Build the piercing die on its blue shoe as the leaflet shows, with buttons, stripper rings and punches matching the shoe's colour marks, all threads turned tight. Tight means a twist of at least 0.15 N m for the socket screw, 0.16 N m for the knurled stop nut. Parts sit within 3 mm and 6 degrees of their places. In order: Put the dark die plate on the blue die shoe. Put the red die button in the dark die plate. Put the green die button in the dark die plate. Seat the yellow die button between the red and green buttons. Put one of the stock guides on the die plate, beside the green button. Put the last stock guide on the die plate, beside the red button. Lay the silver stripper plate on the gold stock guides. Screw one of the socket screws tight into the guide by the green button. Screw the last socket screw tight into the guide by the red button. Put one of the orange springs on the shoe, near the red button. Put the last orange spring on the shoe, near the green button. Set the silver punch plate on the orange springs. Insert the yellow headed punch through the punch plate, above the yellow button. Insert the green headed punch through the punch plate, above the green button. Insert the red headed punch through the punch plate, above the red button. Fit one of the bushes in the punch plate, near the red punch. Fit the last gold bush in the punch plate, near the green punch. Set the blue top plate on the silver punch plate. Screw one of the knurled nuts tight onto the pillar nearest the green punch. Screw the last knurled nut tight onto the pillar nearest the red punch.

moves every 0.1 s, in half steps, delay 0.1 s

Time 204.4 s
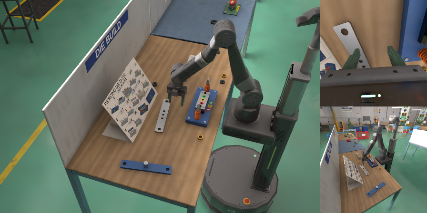C545 R512857604497600492594500465068e568726593

R430528458511482497500
R442526465510486499500
R458520476507488499500
R472516484504492500500
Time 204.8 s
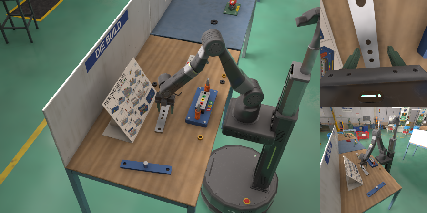C545 R499863597500600499597500476068e559732587

R488508493502496501500
hold
R502498501
hold
hold
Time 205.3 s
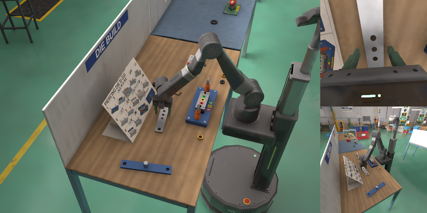C545 R497865595500600500598500479068e555734585

hold
R504498500
R506498501
hold
hold
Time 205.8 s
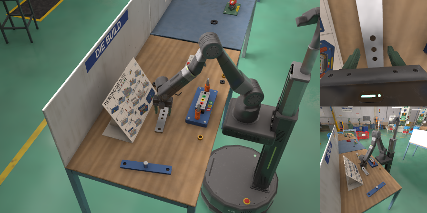C545 R497865595500600500598500479068e555734585

hold
R502508501
R502518501
R502520501
R502512501
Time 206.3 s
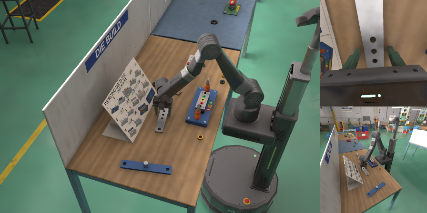C545 R497868595500600500598500479068e553736585

hold
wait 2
R503500499500500500460
R503500499500500500460
R502498501500500500460
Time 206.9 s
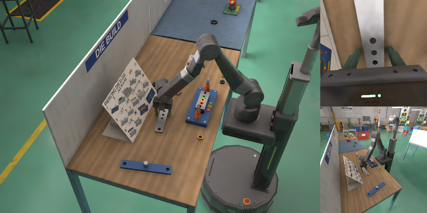C545 R497869595500600500598500479068e553736585

hold
R502498501500500500460
R502498501500500500490
R502492501500500500490
R502480501500500500490
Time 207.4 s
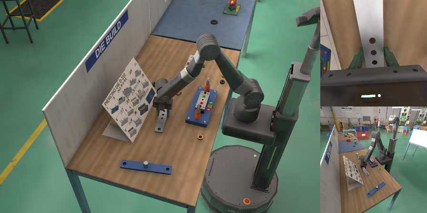C545 R497868595500600500598500479048e553736585

R514458503
R536434509
R560418516499504502500
R574424519500506500500
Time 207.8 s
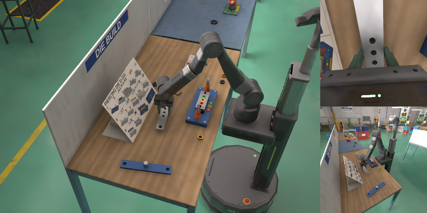C545 R500862596501600500598499479048e559732586

R580434520500504500500
R582438521500504500500
R582438521500506500500
R584438522500506500500
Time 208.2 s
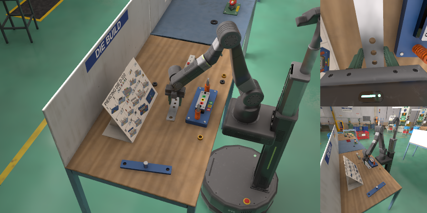C545 R517848600500600500597500475048e579721589

R584438522500506500500
R582436521
R584440522500504500500
R587448524500506500500
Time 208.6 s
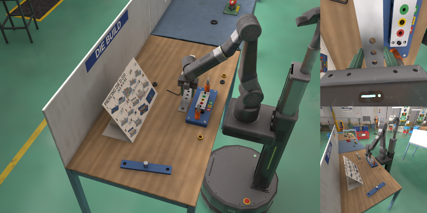C545 R535835605500600500596500471048e602714591

R584462522500506500500
R574478519500504500500
R555496513501504498500
R532508509
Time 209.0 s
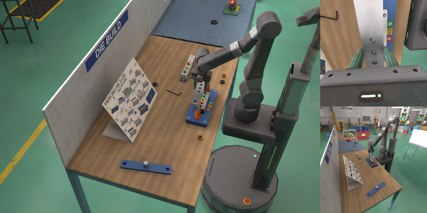C545 R555828610500600500594500467048e625712592

R512510502
hold
R502496501
hold
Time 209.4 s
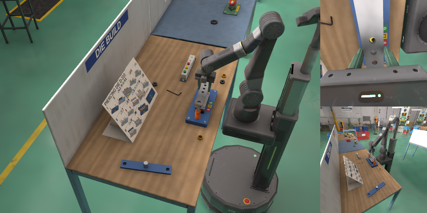C545 R557831611501600500594500466048e625712592

hold
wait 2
R498494499
hold
hold
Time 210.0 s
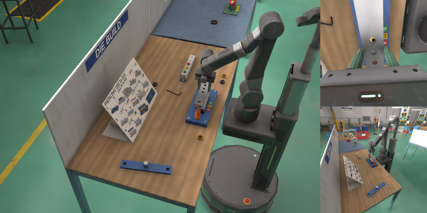C545 R557831611501600500594500466048e624712592

hold
R499496497
R499502497
R500506500
R500510500
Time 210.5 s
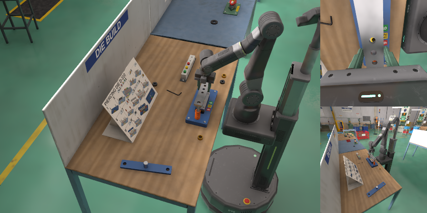C545 R557833610501600500594500466048e623712592

R500514500
R500518500
R503524499
R503528499
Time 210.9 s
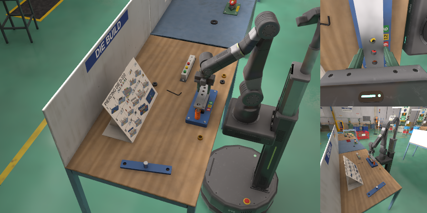C545 R557837611501600500594500466048e619712592

R500526500
R500522500
R500516500
R500512500
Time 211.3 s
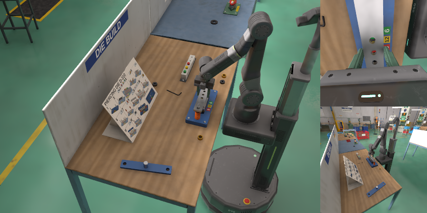C545 R557845611501600500594499467048e610713593

hold
hold
R500502500500500500512
hold
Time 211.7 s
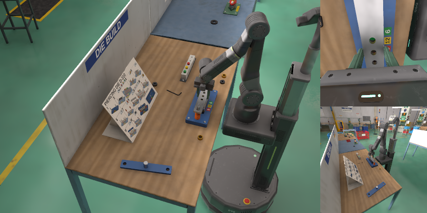C545 R557846611501600500594500467048e608713593

hold
hold
R503496499
R503476499
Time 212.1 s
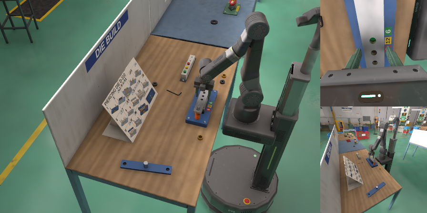C545 R557846611501600500594500467060e608713593

R502458505500500500474
R495458534
R486470566
R479488587
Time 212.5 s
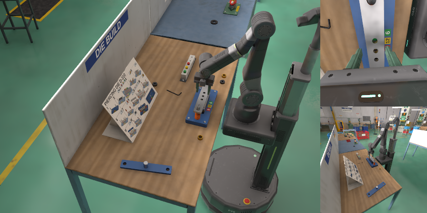C545 R556839615500600500594500467046e615712593

R478502596
R478510600
R478512600502500501500
R478514600
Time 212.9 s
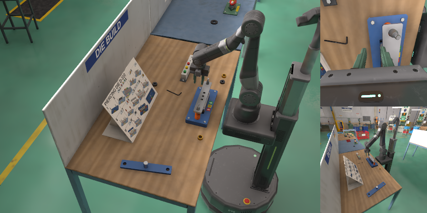C545 R551839639500600500594500467034e602714600

R479516598
R479518598
R479518598
R479520598
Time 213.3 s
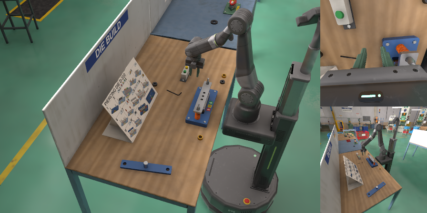C545 R546842658500600500594500467034e593717609

R480520597
R480518597
R481518595
R482520584
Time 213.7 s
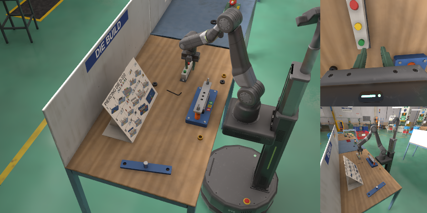C545 R541847682500600500594500467034e581726627

R487520568
R492520543
R496522523
R499514506
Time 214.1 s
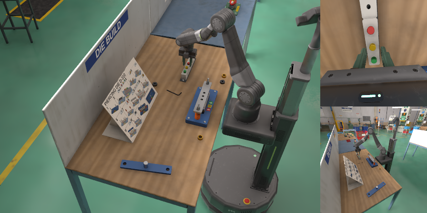C545 R539852693500600500594500467034e576732635

hold
hold
R501498498
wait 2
R502496497
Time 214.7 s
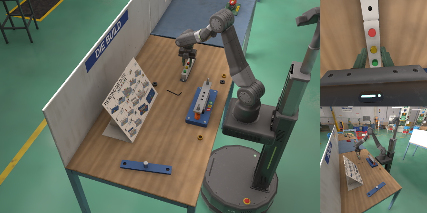C545 R539853694500600500594500467034e575732635

hold
hold
hold
R500510496
R499520493
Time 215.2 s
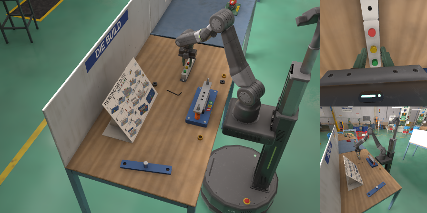C545 R539853693500600500594500467034e576732635

R498520495
R498512495
hold
hold
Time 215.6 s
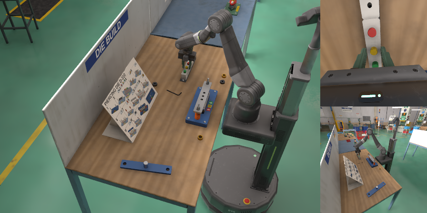C545 R538857692500600500594500467034e574733636

hold
R501498498500500500466
hold
hold
hold
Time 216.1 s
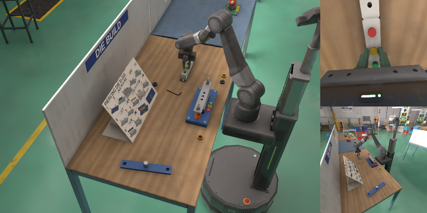C545 R538857692500600500594500467017e574733636

hold
hold
R501488498
R501468498
R501446498
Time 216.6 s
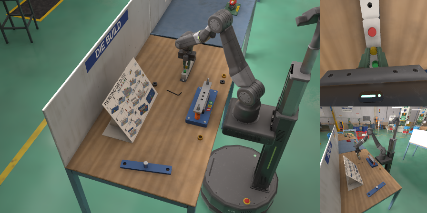C545 R538854693500600500594500467017e575732635

R502432497
R506430481
R511442451
R517458425
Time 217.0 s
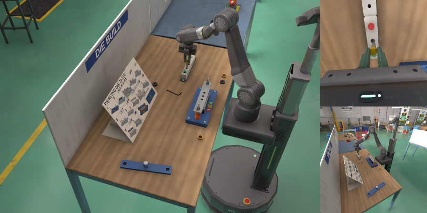C545 R539842690500600501594500467017e580728630

R522472409
R524480401
R525482399
R525482399
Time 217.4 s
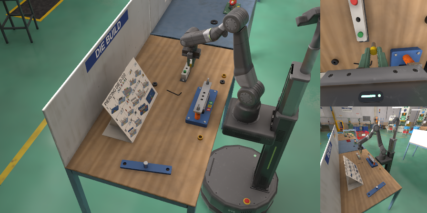C545 R543836670500600501594500467017e589720617

R523484398
R522484400
R524482401
R524482401
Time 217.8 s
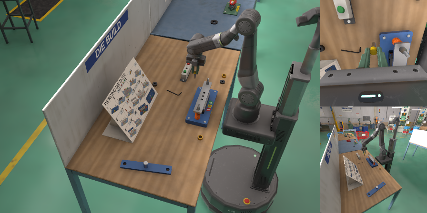C545 R549832645500600501594500467017e604714600

R524484401
R522486400
R522488400
R522492409
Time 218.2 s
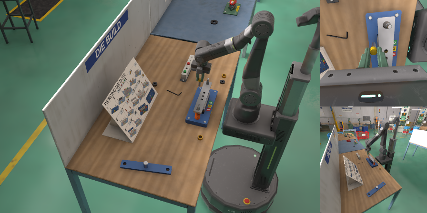C545 R553829626500600501594500467017e615712594

R518498423
R512508442
R505516466
R500516484
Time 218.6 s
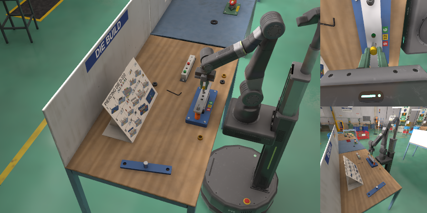C545 R557830611500600501594500467017e625712592

hold
hold
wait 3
R499500502
hold
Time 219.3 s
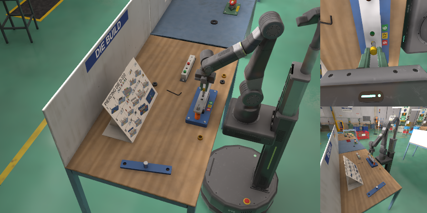C545 R557832610500600500594500467017e624712592

hold
R500500500
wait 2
R501502498
R501506498
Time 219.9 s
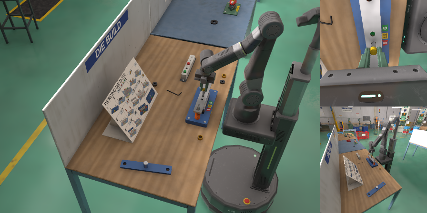C545 R557832610500600500594500467017e624712592

R501510498
R500512500
R500518500
R500522500
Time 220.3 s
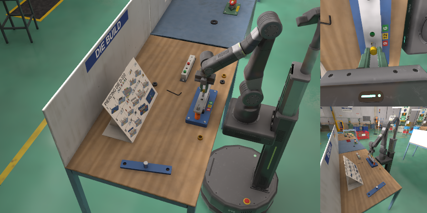C545 R557835610500600500594500467017e621712592

R500526500
R502526501
R503524499
R501520498
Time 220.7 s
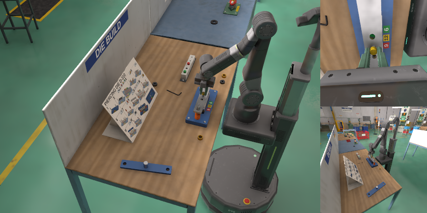C545 R557841610500600500594501467017e615712592

R500516500
R502512501
hold
hold
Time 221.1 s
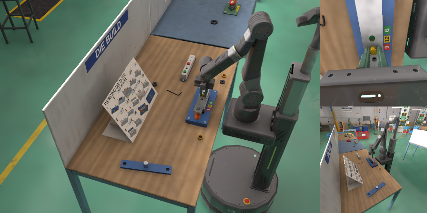C545 R557843610500600500594500467017e612713592

R500502500500500500513
hold
hold
hold
R500496500
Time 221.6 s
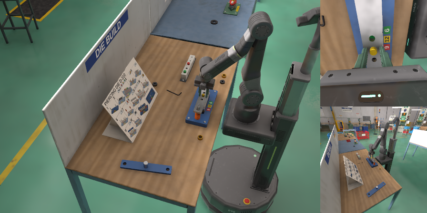C545 R557843610500600500594500467030e612713592

R501476498
R500458504500500500504
R492464535
R479482566
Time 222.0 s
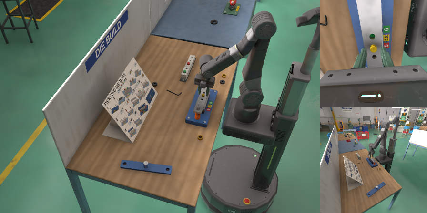C545 R557838611500600501594500467034e617712592

R472502585
R470518593
R470524598
R470524598
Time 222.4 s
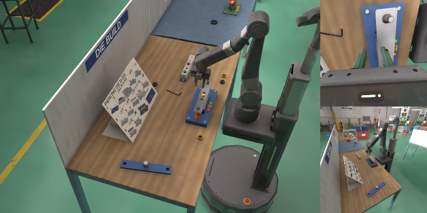C545 R552838627500600500594500467034e608713596

R471524596
R471524596
R470524598
R470524598
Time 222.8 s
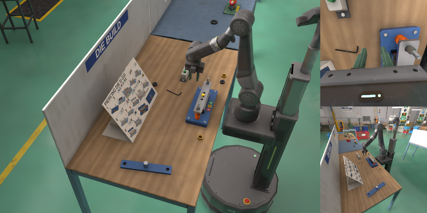C545 R545843649500600500594500467034e592717607

R471524596
R473524593
R474522582
R479520569
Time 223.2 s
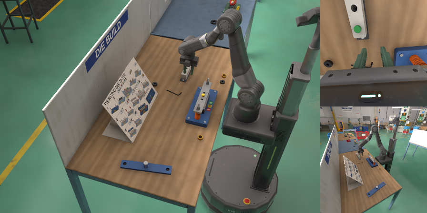C545 R538849672500600500594500467034e578726623

R485516551
R490512534
R497506514
R499502502
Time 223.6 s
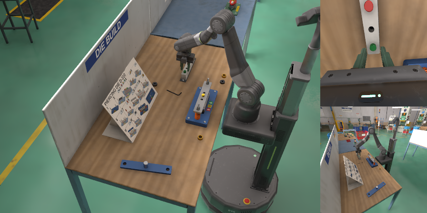C545 R535853682500600500594500467034e575729629

hold
R501498498
hold
hold
R502496497
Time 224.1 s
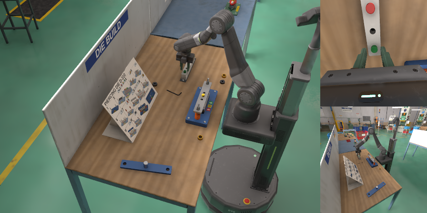C545 R534853683500600500594500467034e574730629

R505496496
hold
hold
hold
R499510497
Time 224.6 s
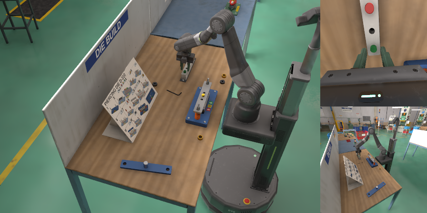C545 R535853682500600500594500467034e575729629

R499522497
R499520497
R501512498
hold
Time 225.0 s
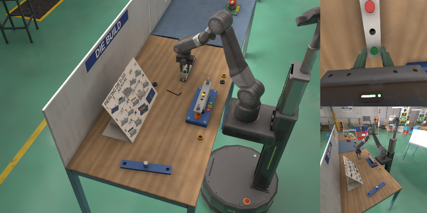C545 R534857682500600500594500467034e573731630

hold
hold
R502500497500500500466
hold
hold
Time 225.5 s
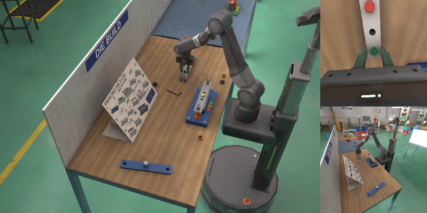C545 R535857682500600500594500467034e572731631

R501498498
hold
hold
R501486498
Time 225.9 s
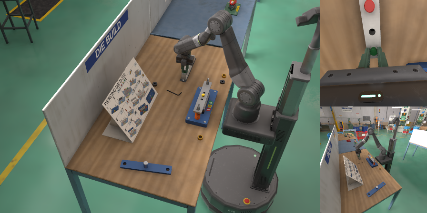C545 R534857682500600500594500467017e572731631

R501466498
R501446498
R501432498
R507430483
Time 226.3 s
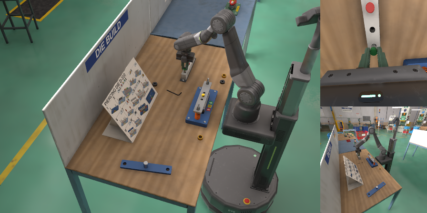C545 R534849682500600500594500467017e576729628

R517440457
R527456432
R533470417
R537478411
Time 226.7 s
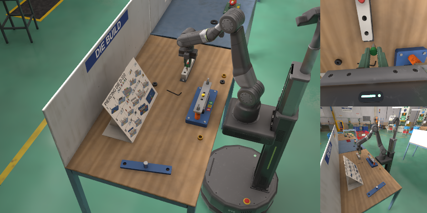C545 R539837672500600501594500467017e585722619

R536480408
R535480410
R535480410
R537480411
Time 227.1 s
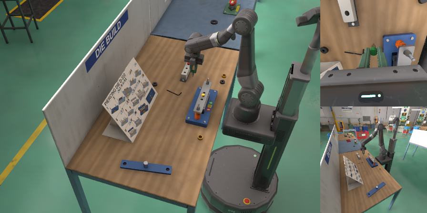C545 R546833652500600501594500467017e597716606

R537480411
R535482410
R535486410
R534492416
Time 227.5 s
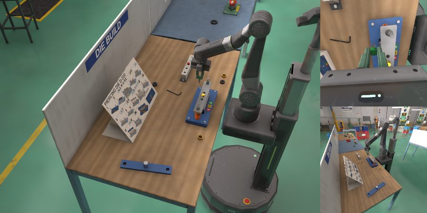C545 R555829630500600501594500467017e617712593

R529498429
R520508449
R511516469
R503514486
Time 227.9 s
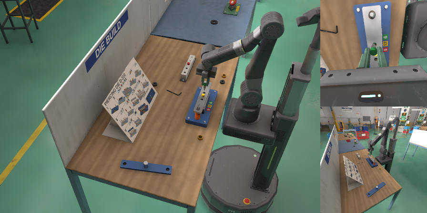C545 R560830619500600501594500467017e625712591

R500506496
R500502500
hold
hold
